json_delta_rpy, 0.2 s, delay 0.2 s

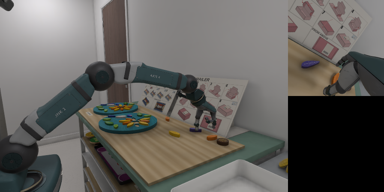R 777 128 64, -2 7 -100, 100 6 -2, 50, tips 15 2 124, 15 92 126, 7 43 74. Base. Camera 313 -607 362, 23 96 -17, 97 -24 -3

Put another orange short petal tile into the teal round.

{"arm": {"position": {"x": 2.5, "y": -3.1, "z": -3.7}, "rotation": {"roll": -0.1, "pitch": -0.1, "yaw": 0.0}}}
